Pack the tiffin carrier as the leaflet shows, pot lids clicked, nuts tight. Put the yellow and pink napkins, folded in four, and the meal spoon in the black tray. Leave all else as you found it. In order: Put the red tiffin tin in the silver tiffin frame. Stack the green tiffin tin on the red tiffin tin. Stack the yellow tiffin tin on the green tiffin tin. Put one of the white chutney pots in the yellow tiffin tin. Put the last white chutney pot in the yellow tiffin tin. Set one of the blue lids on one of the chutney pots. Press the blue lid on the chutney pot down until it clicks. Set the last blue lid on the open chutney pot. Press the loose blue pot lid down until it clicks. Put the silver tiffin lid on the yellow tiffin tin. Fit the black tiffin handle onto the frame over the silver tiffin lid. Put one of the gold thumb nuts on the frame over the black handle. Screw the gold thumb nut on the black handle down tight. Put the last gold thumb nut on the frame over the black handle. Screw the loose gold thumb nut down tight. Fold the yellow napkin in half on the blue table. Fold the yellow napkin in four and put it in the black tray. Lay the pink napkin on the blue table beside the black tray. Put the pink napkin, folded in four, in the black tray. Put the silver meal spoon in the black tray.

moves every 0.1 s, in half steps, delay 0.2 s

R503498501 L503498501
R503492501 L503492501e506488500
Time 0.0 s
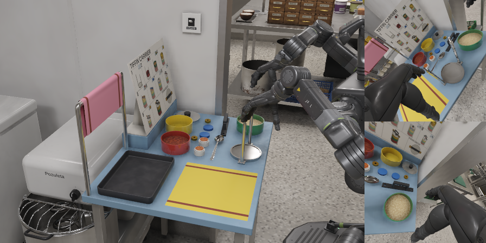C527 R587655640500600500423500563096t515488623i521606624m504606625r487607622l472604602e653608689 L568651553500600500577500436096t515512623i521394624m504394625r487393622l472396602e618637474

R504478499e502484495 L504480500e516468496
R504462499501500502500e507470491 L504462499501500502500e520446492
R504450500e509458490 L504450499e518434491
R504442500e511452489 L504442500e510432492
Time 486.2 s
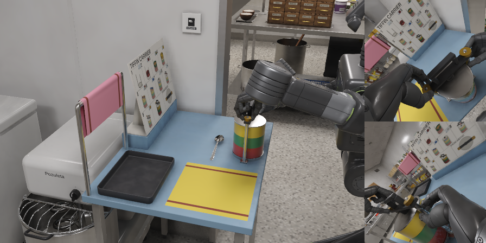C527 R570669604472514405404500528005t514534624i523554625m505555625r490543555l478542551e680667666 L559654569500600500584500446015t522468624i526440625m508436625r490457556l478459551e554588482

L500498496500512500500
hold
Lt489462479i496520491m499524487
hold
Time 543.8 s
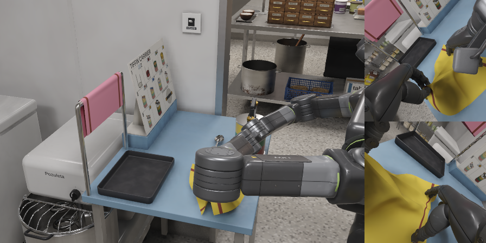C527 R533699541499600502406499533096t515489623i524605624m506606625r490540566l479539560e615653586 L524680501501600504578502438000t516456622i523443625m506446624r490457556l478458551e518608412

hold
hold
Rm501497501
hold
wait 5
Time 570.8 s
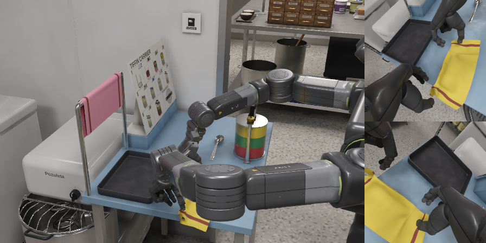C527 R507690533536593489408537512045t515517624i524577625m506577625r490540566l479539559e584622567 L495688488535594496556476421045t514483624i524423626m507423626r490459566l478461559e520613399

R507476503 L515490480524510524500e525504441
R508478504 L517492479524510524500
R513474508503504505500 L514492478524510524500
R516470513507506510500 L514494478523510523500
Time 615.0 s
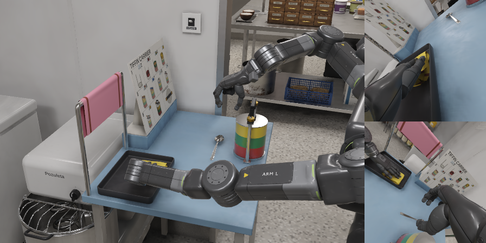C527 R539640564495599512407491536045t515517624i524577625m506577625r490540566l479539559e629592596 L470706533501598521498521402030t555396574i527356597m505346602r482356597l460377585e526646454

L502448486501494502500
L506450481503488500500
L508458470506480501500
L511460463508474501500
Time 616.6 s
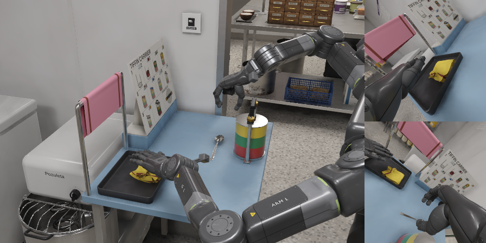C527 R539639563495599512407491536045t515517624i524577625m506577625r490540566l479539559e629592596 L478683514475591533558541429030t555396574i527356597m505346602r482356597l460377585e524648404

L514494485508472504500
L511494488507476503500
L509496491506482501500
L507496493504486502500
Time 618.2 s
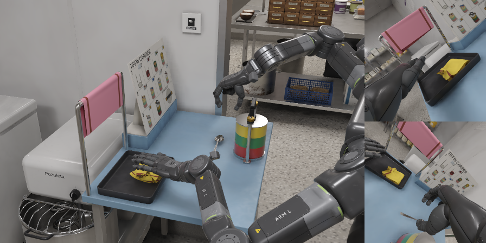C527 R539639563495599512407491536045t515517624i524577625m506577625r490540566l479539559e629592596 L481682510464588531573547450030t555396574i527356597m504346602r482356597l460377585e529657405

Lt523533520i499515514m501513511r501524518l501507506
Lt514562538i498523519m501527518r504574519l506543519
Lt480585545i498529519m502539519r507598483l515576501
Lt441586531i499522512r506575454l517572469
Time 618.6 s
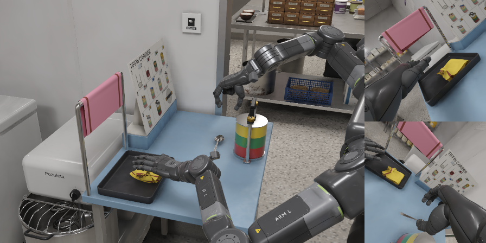C527 R539639563495599512407491536045t515517624i524577625m506577625r490540566l479539559e629592596 L481682510464588531573547450044t576425593i525373613m505360613r484385617l462390596e529657405

Lm501520505r504531452l506542460
Lt466530499m500508501r501505477l506510472
Lt487511497r500500492l504499490
R502496499
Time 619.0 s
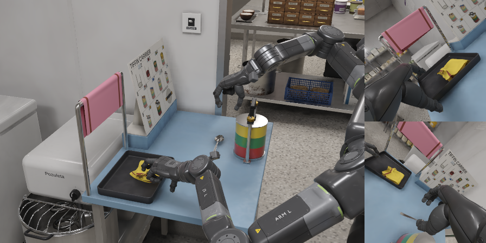C527 R539639563495599512407491536045t515517624i524577625m506577625r490540566l479539559e629592596 L481682510464588531573547450096t520508624i524394624m507393625r490460569l477462564e529657404

R502488499e500504503 L503488500l501499498e511508505
R503470498e498502504 L503470500e524512510
R503454498e498494504 L502454499e532506514
R504446499e498484501 L502444499e533498516
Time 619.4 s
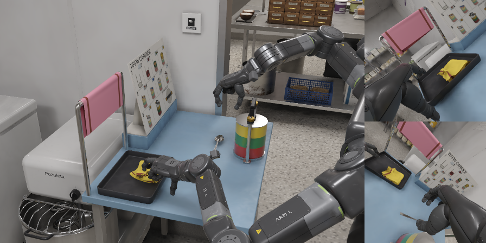C527 R539637563495599512407491536045t515517624i524577625m506577625r490540566l479539559e629592596 L481679511464588531573547450096t515512623i524395624m506394625r490460566l478461560e531658405

R502444499e497478500 L502444499e530492518
R500450500e499476498 L502452499e526486516
R500458500e499474498 L502458499e525482514
R502458499e499474498 L502458499e525482514
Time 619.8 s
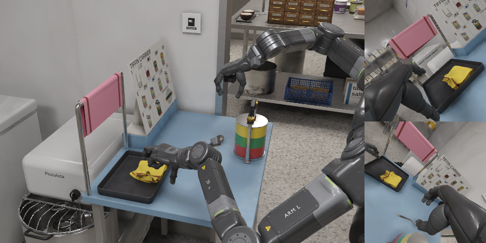C527 R540625563495599512407491536045t515517624i524577625m506577625r490540566l479539559e628588596 L481668510464588531573547450096t515512623i524395624m506394625r490460566l478461560e537657409

R502458499e497476500 L502456499e525486519
R502466499e497482500 L502466499e528490519
R502482499e497494502 L503482500e531500520
Re498502501 Le520506515
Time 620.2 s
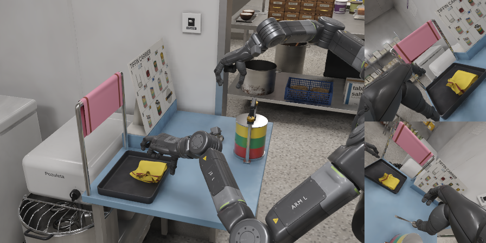C527 R539617563495599512407491536045t515517624i524577625m506577625r490540566l479539559e628583596 L481660510464588531573547450096t515512623i524395624m506394625r490460566l478461560e542653412

L502500499
hold
hold
hold
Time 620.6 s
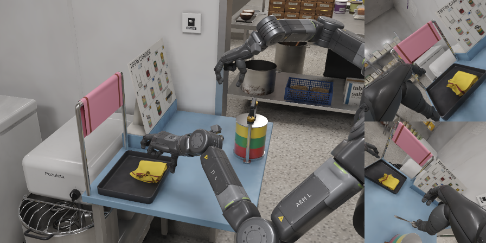C527 R539617563495599512407491536045t515517624i524577625m506577625r490540566l479539559e627583596 L481660511464588531573547450096t515512623i524395624m506394625r490460566l478461560e545654414

B501499502
B508492510
B519482523
R498502508 B530472536
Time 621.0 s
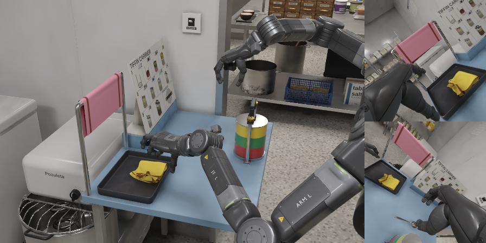C527 R538616563495599512407491535045t515517624i524577625m506577625r490540566l479539559e625583598 L480660509464588531573548451096t515512623i524395624m506394625r490460566l478461560e545654414

R495506518497500499500 B537466545
B541463549
R498500501 B539464548
B533469541
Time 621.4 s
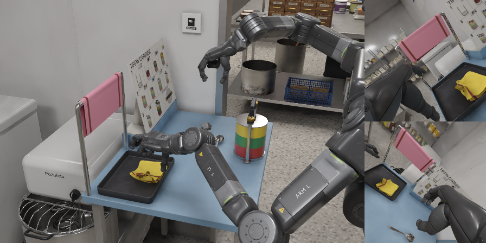C527 R520617572493599510403491524045t515517624i524577625m506577625r490540566l479539559e603584616 L470660511460588526579547461096t515512623i524395624m506394625r490460566l478461560e546654424

B524478530
B513489516
hold
hold
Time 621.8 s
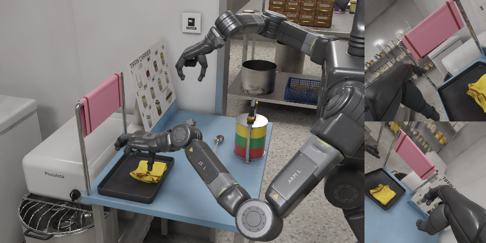C527 R506618575493599509401491514045t515517624i524577625m506577625r490540566l479539559e584583626 L461660510458588522582547468096t515512623i524395624m506394625r490460566l478461560e547654429

hold
hold
hold
hold
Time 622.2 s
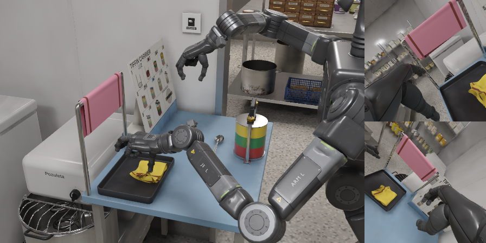C527 R507617573492599510401491514045t515517624i524577625m506577625r490540566l479539559e585583626 L463660508458588523582548468096t515512623i524395624m506394625r490460566l478461560e547654429

hold
hold
hold
hold
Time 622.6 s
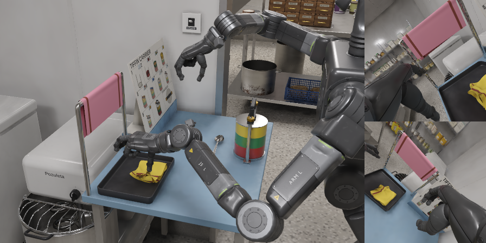C527 R506617574493599510401491514045t515517624i524577625m506577625r490540566l479539559e585583626 L462660509458588522582547468096t515512623i524395624m506394625r490460566l478461560e546654430

R489494500499500503500 L499488503t500499500m500501500
R474490500498500505500 L497478503499502498500t500494502i499503501m500503501r500500499l500500499
R461482500498500505500 L496466506t500497501i500502501m500503500l501500500
R452478499497500508500 L493460505499502498500t500495502i500502501
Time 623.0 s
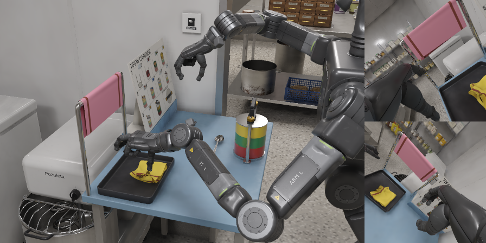C527 R504616574491599509402490514045t515517624i524577625m506577625r490540566l479539559e584583626 L462658509458588522582547468096t515511623i524395625m506395625r490460566l478461560e545653430

R449476496497500510500 L494454507499504498500t500491502i500504501m500505500r500500498l501500499
R450478498497500510500 L494456507t500496500i500504500m500504500r500500501l500501500
R448478499496502510500 L494454507499502498500t500498499i500504500m500505500r500500501l500501500
R449480501496502510500 L494454507500502496500t500500499i500503499m500505500l500500501
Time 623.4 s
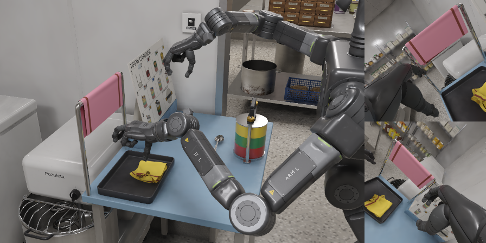C527 R493612574486599507402485514045t515517624i524577625m506577625r490540566l479539559e579583622 L460649511460589522582546466087t515502626i524400626m506400625r490460565l479461559e540649432

R449482501497500510500 L492454507t500497500i500504500m500505500
R447484502497500510500 L492456507499504498500t500495500i500504500m500505500
R447486502497500510500 L494456507499504498500i500505500m500505500
R447488502497500510500t500499500i500501500m500501500 L494454507499504498500t500497500i500502500m500502500r500500499l500500499
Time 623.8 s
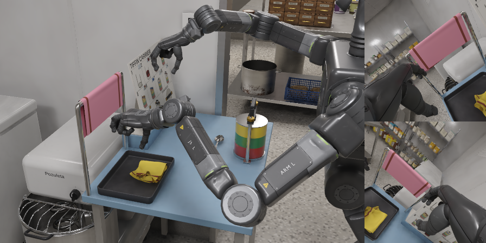C527 R481609574479598504403479516045t515517624i524577625m506577625r490540566l479539559e574583618 L458641512462590523583544464080t515500625i524405626m506406625r490460566l479461560e536645434

R445492502497500510500 L493454509t500490501i500506501m500506500r500500498l500500498
R446494504499500509500i500501500m500501500 L490456508499502498500t500496500i500504500m500504500r500501500l501500500
R446496504499498509500i500501500 L488460509499502496500m500505500r500500501l501500501
R446496504499498509500t500499500i500501500m500501500 L485458510500504496500t500500499i500502499m500505500
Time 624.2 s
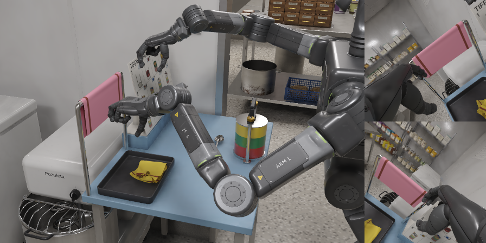C527 R469607574474596503405474516046t515516624i524578625m506578625r490540566l479539559e569584613 L456632514464590523582542462066t515492625i524411626m506411625r490460565l479461559e531639437

R444496505498500507500 L478452515500502496500t500498500i500504500
R446498504498500507500t500498500i500501500m500501500 L468444521499500496500t500496500i500505500m500505500
R446500506499500509500 L455440528496500495500t500499500i500501500m500501500
R449504507498500507500 L445438535495500493500t500494500i500502500m500503500r500500499l500500499
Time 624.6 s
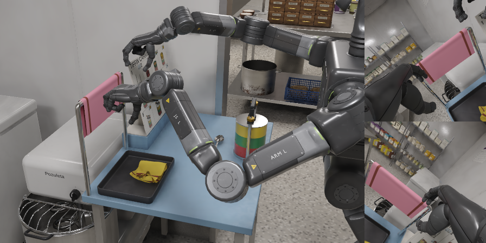C527 R456607575469595501406469515048t514515624i524579625m506579625r490540566l479539559e564585606 L451622517468592523583539461060t515491625i524415625m506417625r490460566l479461560e525631443

R448510510 L441438536496500491500t500499500i500502500
R451516511 L439446535497500493500t500496500i500505500m500503500
R460520507500500500500 L434464535497500493500t500496500i500503500m500503500
R472522505 L435486532494500491500t500499500m500501500r500500501l500500501
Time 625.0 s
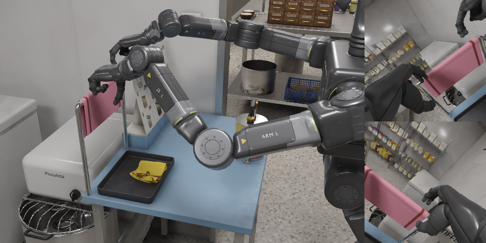C527 R444609577467594500407467515050t514514624i524579625m506579625r490540566l479539559e558586597 L438611525474594521585532460054t515488625i524418625m506419625r490460566l479461559e519614457

R482524503 L446510526495500493500t500496500i500503500m500503500r500500501l500500501
R490524502 L460530518497500497500t499500500i500501500m500499500
R496522500 L477540511m500499500
R497518499 L490536506500498500500t500501500m500499500
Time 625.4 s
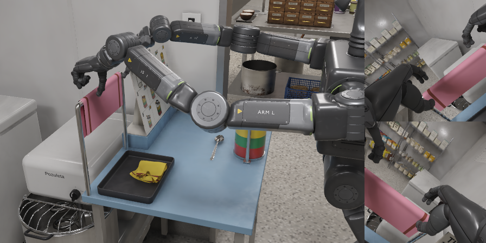C527 R439615578467594500407468515050t514514624i524579625m506579625r490540566l479539559e555589591 L426612530480596518587526458048t515485625i524421625m506422625r490460566l478461560e519599471

R497514499 L496526501
R499510498 L498518501
R501504497
L504502499
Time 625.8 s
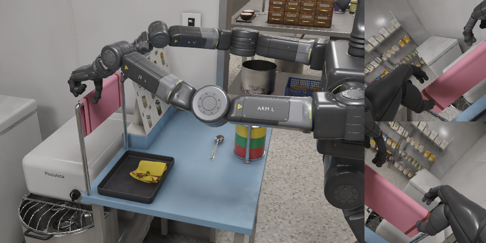C527 R438619578467594500407467515050t514514624i524579625m506579625r490540566l479539559e554590590 L424618531480596517587526459050t515485625i524421625m506421625r490460566l478461560e519599473

hold
hold
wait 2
R506496500 L506496498
hold
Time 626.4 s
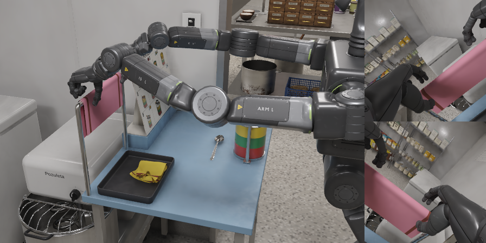C527 R438619578467594500407467515050t514514624i524579625m506579625r490540566l479539559e554591589 L424619531480596517587526459050t515485625i524421625m506421625r490460566l478461560e520600473

hold
R504498500 L506498498
hold
hold
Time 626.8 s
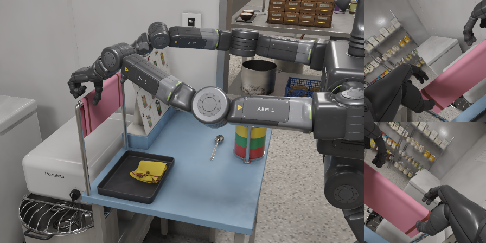C527 R438619578467594501407467515050t514514624i524579625m506579625r490540566l479539559e554591590 L424619531480596517587526459050t515485625i524421625m506421625r490460566l478461560e519600473

Rt501505500i500495500m500495500 Lt500495500i500505500m500505500
hold
Rt500505500i500495500m500495500 Lt500495500i500505500m500505500
Rt500504500i500495500m500495500 Lt500495500i500505500m500505500
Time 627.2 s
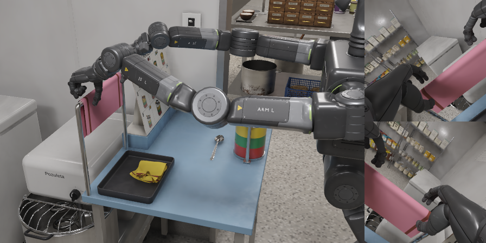C527 R438619578467594500407467515043t515517624i524575625m506575625r490540566l479539559e554591590 L424619531480596517587526459043t515482625i524424625m506424625r490460566l478461560e519600473

Rt500503500i500495500m500495500 Lt500496500i500505500m500505500
Rt500503500i500495500m500495500 Lt500495500i500505500m500505500
Rt500503500i500495500m500495500 Lt500495500i500505500m500505500
Rt500503500i500495500m500495500 Lt500495500i500505500m500505500
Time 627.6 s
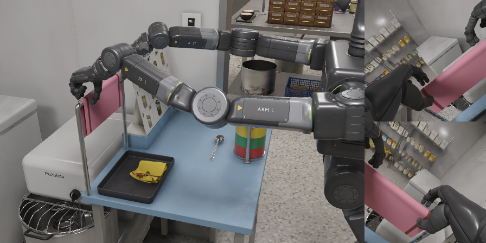C527 R438619578467594500407467515033t515521624i524570625m506570625r490540566l479539559e554591590 L424619531480596517587526459032t515477625i524430625m506430625r490460566l478461560e519600473

Rt500503500i500495500m500495500 Lt500495500i500505500m500505500
Rt500503500i500495500m500495500 Lt500495500i500505500m500505500
Rt500504500i500495500m500495500 Lt500495500i500505500m500505500
Ri500494500m500495500 Lt500495500i500506500m500505500
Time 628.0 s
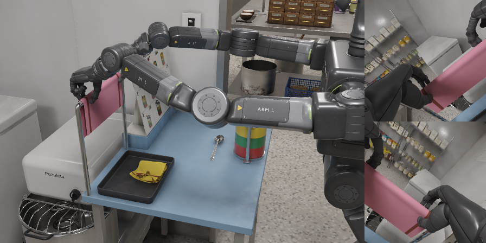C527 R438619578467594500407467515024t515525624i524564626m506563625r490540566l479539559e554591590 L424619531480596517587526459020t515471625i524436626m506436625r490460566l478461560e519600473

Rt500504501i500493500m500495500 Lt500494500i500507500m500505500
Rt500504500i499492499m500494499 Lt500493499i500508499m500506499
Rt500505500i499496499m500493499 Lt500494499i499503499m500507499
Rt500506500m500493499 Lt500496499m500507499
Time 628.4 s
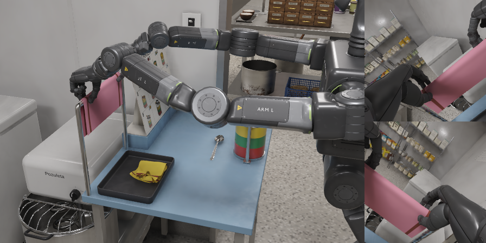C527 R438618578467594501407467515017t515529625i525562627m507560626r490540566l479539559e554590590 L424618531480596518587526459016t515469626i525438627m506440626r490460566l478461560e519600473

Rm500498499 Lt500493498i499507498m500503498
Rt500507499 Lt500488497i499510498m500505497r500500498l500500498
Rt500506498i499493498m499493497 Lt500487497r500500497l501500497
Rt500510497i499491498m499490497r500501498l500500498
